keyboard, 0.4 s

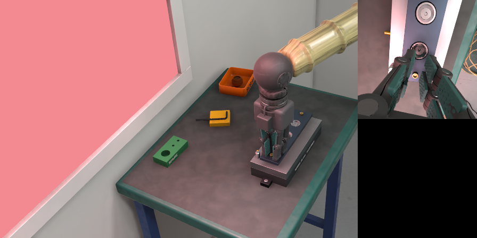R 128 857 915, 0 100 0, 75 0 -67, 19. Camera 1746, -8 62 78, 99 13 0

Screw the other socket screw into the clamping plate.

> a10 w3 q44
